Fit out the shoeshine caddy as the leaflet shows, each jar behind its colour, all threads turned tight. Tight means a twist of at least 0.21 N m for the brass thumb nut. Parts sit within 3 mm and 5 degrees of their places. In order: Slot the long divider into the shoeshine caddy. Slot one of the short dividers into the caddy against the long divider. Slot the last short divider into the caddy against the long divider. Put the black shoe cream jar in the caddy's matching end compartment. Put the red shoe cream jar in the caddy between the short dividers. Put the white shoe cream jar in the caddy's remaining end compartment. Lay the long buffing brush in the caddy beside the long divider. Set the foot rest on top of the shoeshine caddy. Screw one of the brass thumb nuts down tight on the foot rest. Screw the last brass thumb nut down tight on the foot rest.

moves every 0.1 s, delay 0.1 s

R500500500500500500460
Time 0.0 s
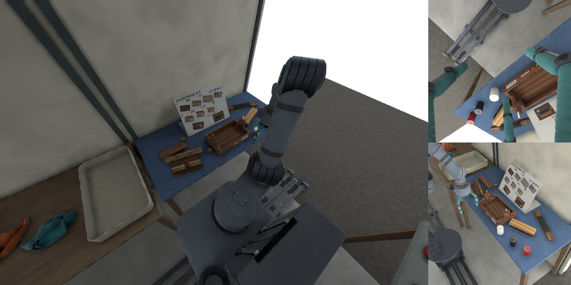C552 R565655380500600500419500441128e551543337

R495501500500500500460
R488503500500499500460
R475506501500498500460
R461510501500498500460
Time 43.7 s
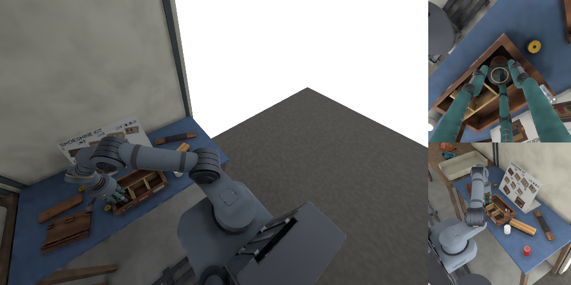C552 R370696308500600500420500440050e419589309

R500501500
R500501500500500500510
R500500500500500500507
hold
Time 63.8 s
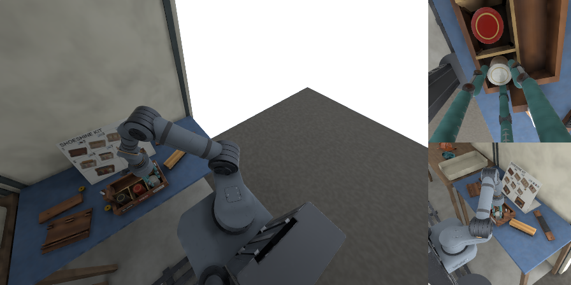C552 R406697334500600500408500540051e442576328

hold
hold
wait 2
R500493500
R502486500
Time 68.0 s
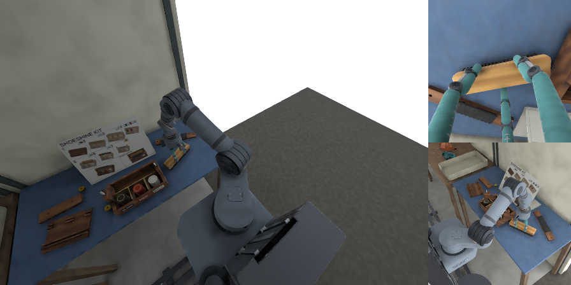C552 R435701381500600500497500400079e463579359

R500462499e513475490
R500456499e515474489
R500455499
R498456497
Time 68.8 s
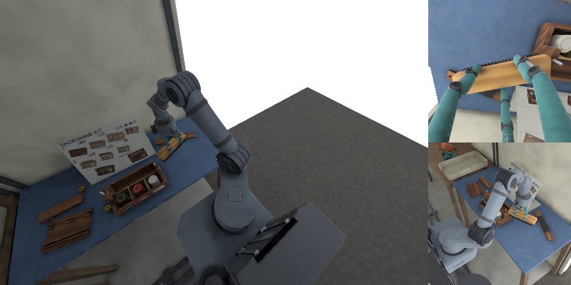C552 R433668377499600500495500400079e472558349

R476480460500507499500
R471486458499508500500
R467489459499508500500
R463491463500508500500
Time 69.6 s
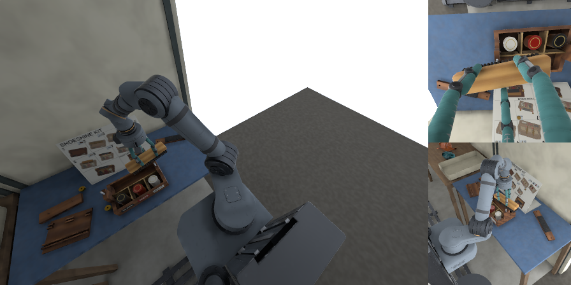C552 R406654347501600500474500404079e456555332

R450498484500508501500
R454509486500507501500
R460521489501505501500
R471531492501503501500
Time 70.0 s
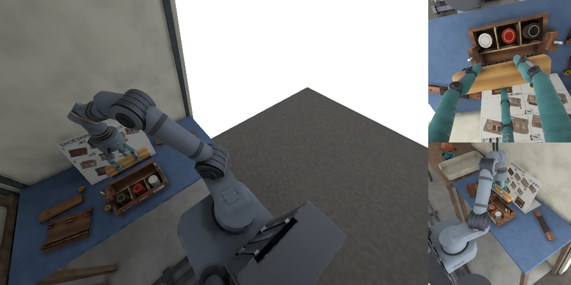C552 R386654340501600499462500407079e439563327

R482538495e483528499
R492541498
R498540501
R500531502
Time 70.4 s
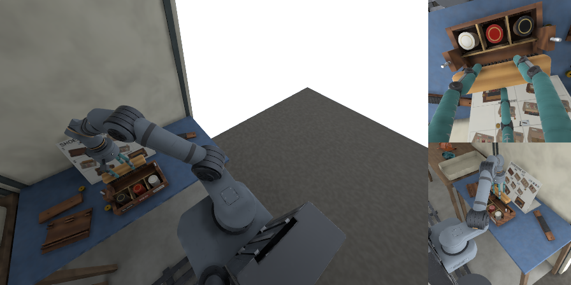C552 R377670337501600500460501409079e430574326

R501520501
R501508500
R501502500
hold
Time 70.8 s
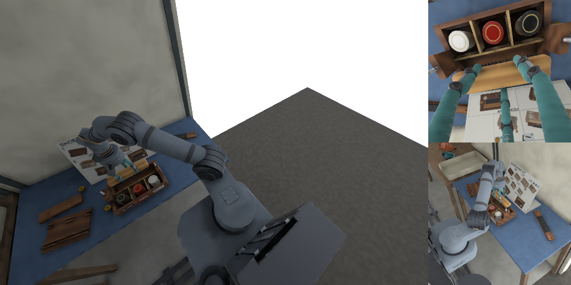C552 R377679337501600500460500408079e428579326

hold
R500505501
R500513501
R499522501
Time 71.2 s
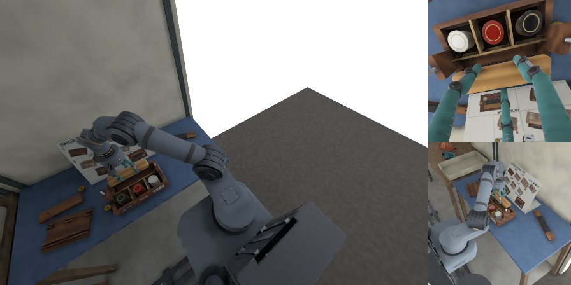C552 R376681338500600500460500408079e428580327

R499528501
R500528501
R500524500
R500517500
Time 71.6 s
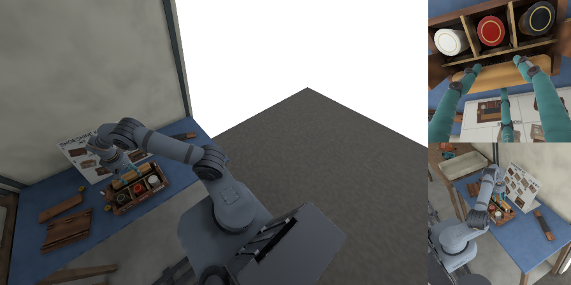C552 R376693338501600500460500408079e425587327

R500512500
R500506500
hold
hold
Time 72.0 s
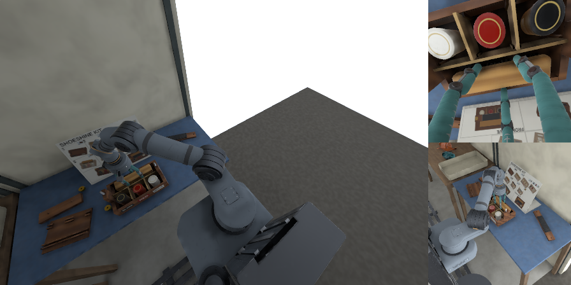C552 R376697338500600500460500408079e424591327

R500500500
R500501499
hold
R500501499
hold
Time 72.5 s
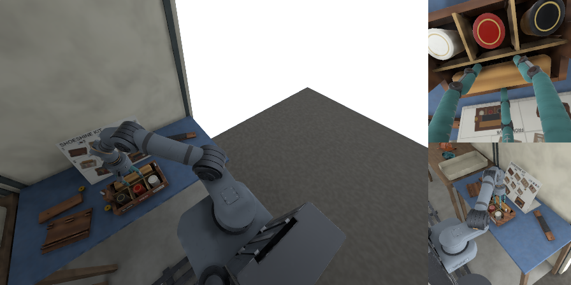C552 R376698337500600500460500408079e424591327

R500500500500500501510
R500500500500500500505
hold
hold
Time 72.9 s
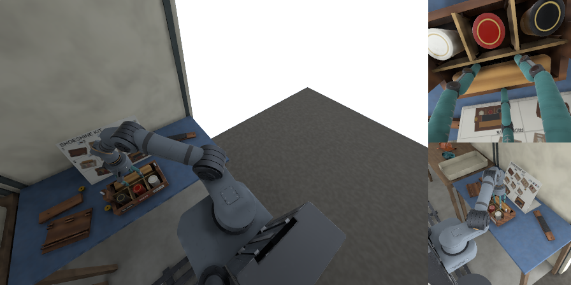C552 R376698337500600500460500408084e424591327

hold
R500499501499500499500
R500498501497500498500
R499496501494500496500
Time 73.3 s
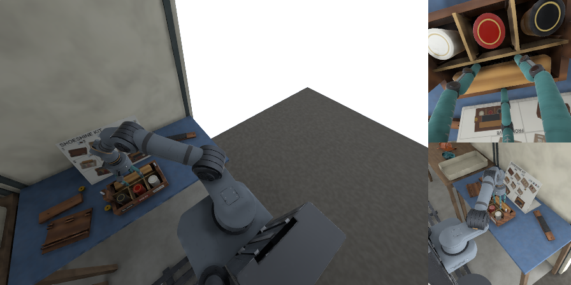C552 R376698338501600499460500408084e423591328

R499495501492500494500
R499496501492499495500
R500498500495499497500
R501499498498500498500
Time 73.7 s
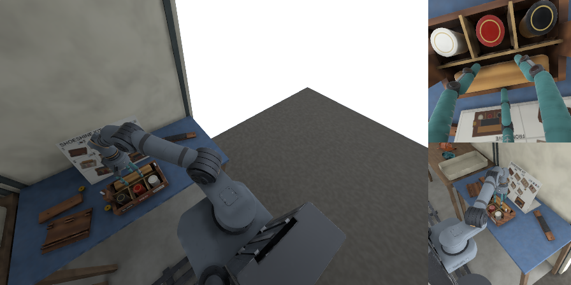C552 R376696338508599489460493408084e420596331

R502499496
R503500495
R503500496
R502500498
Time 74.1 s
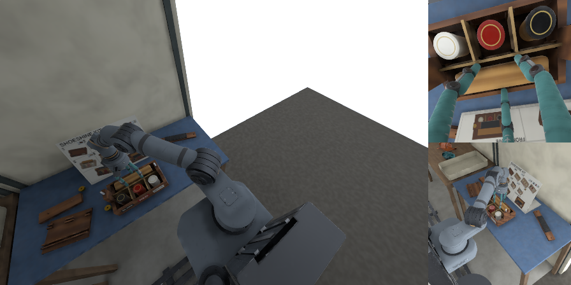C552 R377696336510599488460493409084e420596330

hold
hold
R500494501
R499487501
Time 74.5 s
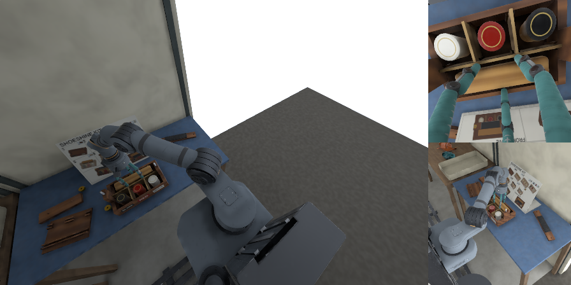C552 R377696336510599488460493409084e420595330

R499476502
R501469503500500500516
R508470515500501500500
R515476528501503501500
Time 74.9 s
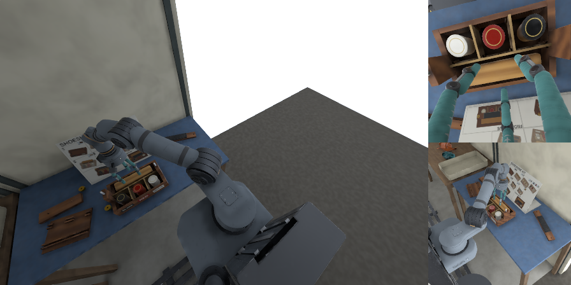C552 R377685338509599488460493409086e421589330

R521487540502505501500
R523496544502506501500
R524500547503506501500
R524500547503505501500
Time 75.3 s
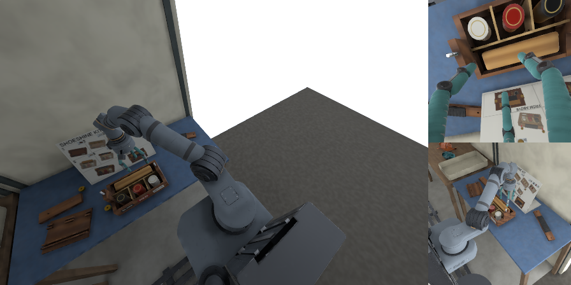C552 R386680355506599490453494412100e429583339

R525500548503505502500
R526500548503506502500
R526500548503506501500
R524499548503506501500
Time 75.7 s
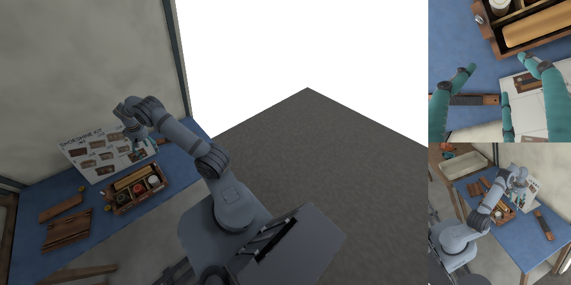C552 R397680375503600494446496416100e438581349

R523499547503506502500
R524500547504506502500e522506522
R526500547504506501500
R525500547503506501500
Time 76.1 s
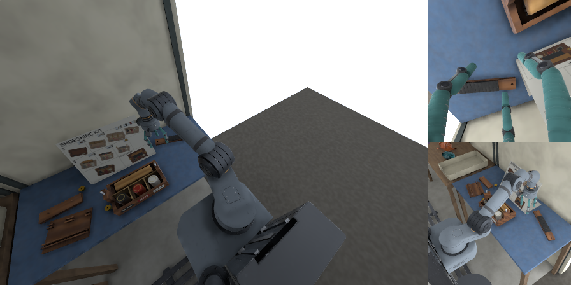C552 R407680395500600498439499421100e447583360

R524500547503506502500
R523500546503506502500
R523503544503505502500
R520507538503504501500
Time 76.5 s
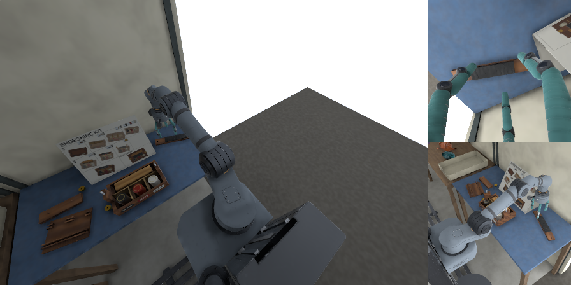C552 R417680415498600502432500426100e454589369

R512511524
R504513510
R500509502501500500500
hold
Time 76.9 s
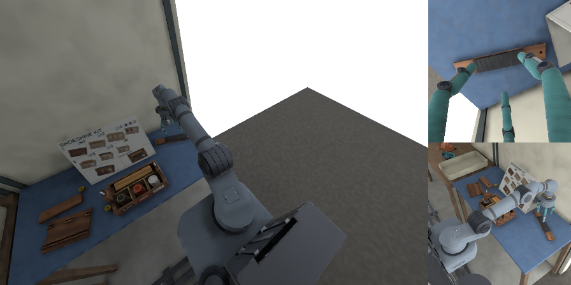C552 R422685424498600504430501428100e457597374

hold
hold
R499505500e500505500
R499513500e500513500
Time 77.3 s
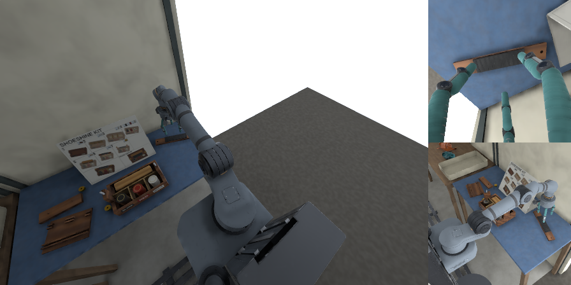C552 R422685424497600504430501428100e457597374

R500521500e500519500
R500523500e500520500
R500522500e500520500
R499518500e500518499
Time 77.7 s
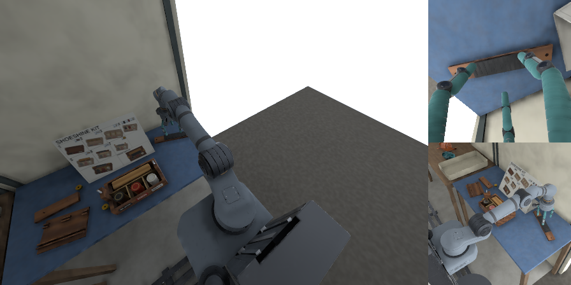C552 R422687424497600504430501428100e457597374

R500518501e500518499
R500518500e501519500
R500514500e501516500
Re501508499
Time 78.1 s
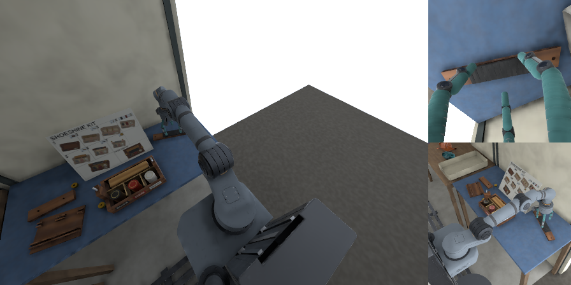C552 R422687424497600504430501428100e457597374

R500500500
hold
hold
hold
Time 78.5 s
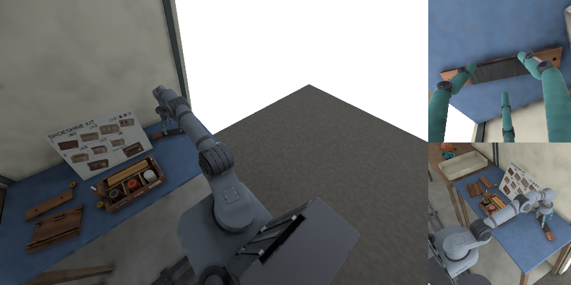C552 R422685424497600504430501428100e457597374

R500506500
R501511500
R501518500
R501521500
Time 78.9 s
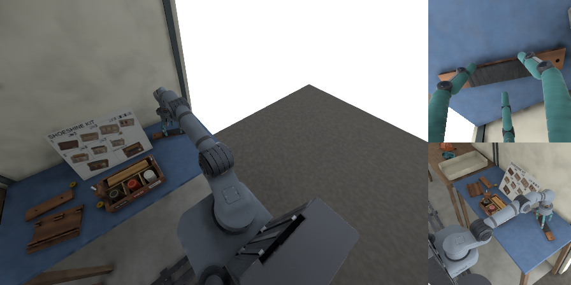C552 R422688424497600504430501428100e457599374

R501519500
R500513500500500500467
R500506500
R500502500
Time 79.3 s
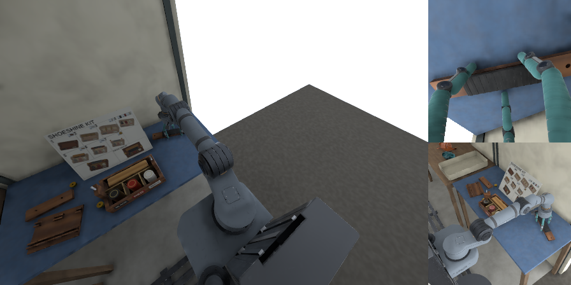C552 R422695424498600504430501428098e457604375

R500501501
hold
hold
hold
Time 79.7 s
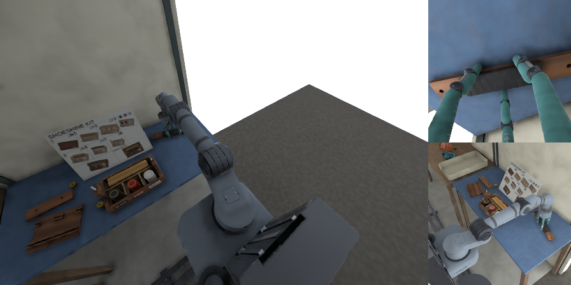C552 R422695424497600504430501428077e456605375

R501494499
R503486499
R513475496500498500500
R526469492500496500500
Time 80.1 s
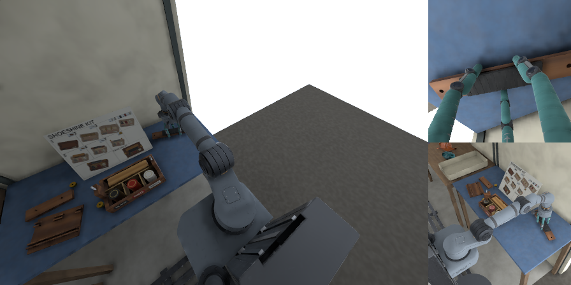C552 R423692423498600504431501428076e457602374

R538469488500495500500
R545472485499494500500
R546474484499493500500
R546475484499493500500
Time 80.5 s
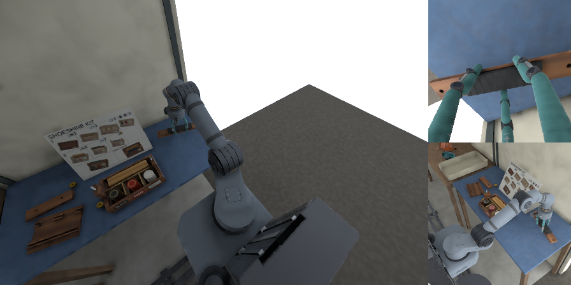C552 R440680418497600505437502422076e469580373

R546475484499493499500
R546475484499493499500
R546475484499493499500
R546475484498493499500e537477484
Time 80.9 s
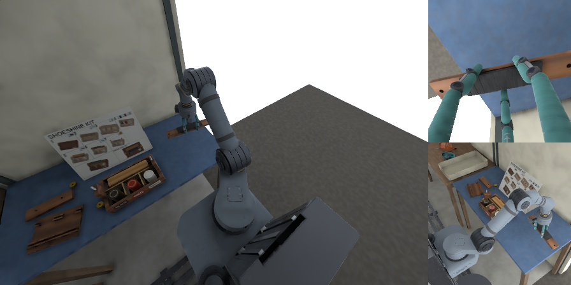C552 R459669412496600505446502416076e485564367

R546475485498493499500
R546475485499493500500
R543476486500493500500
R539478487499494499500
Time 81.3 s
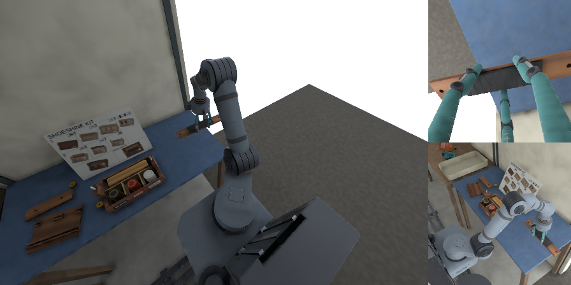C552 R479658405496600504455501411076e501553359

R528484490499496499500
R518490494499497499500
R508495498
hold
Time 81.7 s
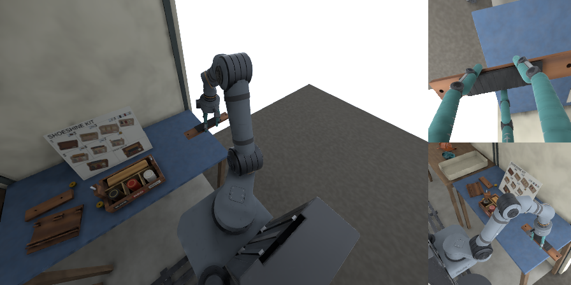C552 R489652402496600503461501408076e510547353

hold
hold
B500501500
B500505500
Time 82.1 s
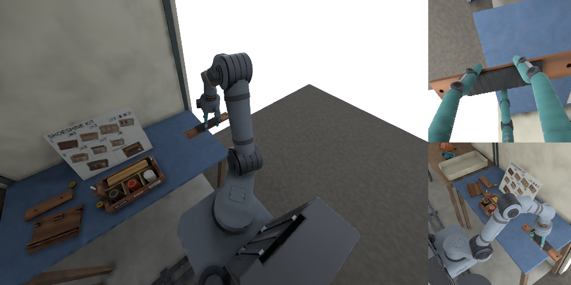C552 R490652402497600502461501408076e510547353

B500512500
B500520500
B500529500
R499499499 B501537500
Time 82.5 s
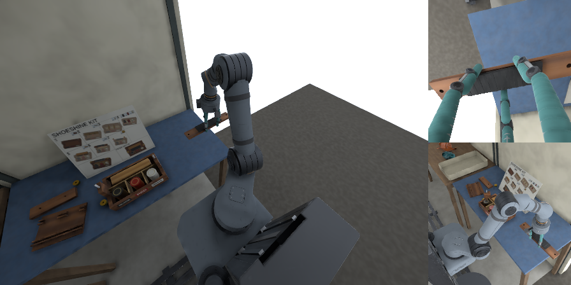C552 R490652402496600502460501408076e511547354

B501544500
B500550500
B501556500
B501561500
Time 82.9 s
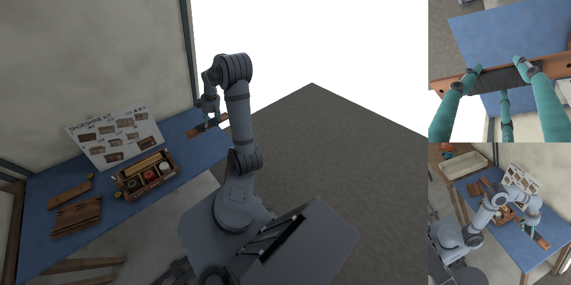C552 R490652402496600502460501408076e513547355

B501566500
B501568500
B501570500
B501571500
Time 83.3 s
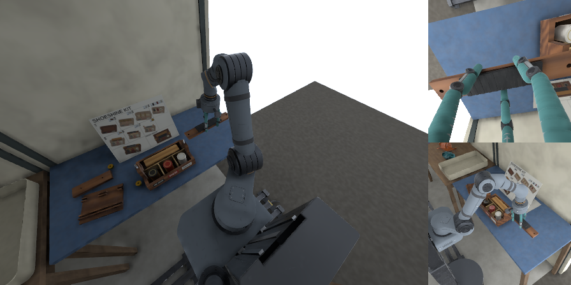C552 R490652402497600503461501408076e513547355

B501571500
B501570500
B501568500
B501565500
